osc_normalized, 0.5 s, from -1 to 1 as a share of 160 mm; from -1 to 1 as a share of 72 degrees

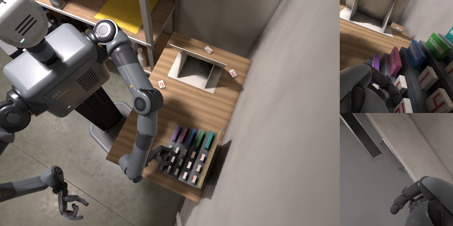R 420 -368 116, 87 44 -21, 47 -87 14, 23, tips 16 19 123, 26 74 125, 6 44 75, -13 40 67. L 546 78 81, 81 31 -50, 44 -88 18, 14, tips 16 -26 123, 25 -67 125, 6 -45 63, -14 -42 56. Base. Camera 614 0 1145, -21 22 -95, 72 69 0

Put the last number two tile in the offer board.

[0.000, 0.000, 0.000, 0.000, 0.000, 0.000, 0.51, 0.000, 0.000, 0.000, 0.000, 0.000, 0.000, 0.000, 0.000, 0.000, 0.000, 0.000, 0.000, -0.068, -0.026, 0.084, 0.000, 0.000, 0.000, 0.62, -0.005, 0.030, 0.002, 0.001, -0.031, 0.002, 0.000, 0.000, 0.000, 0.000, 0.000, 0.000, 0.000, 0.000, 0.000]
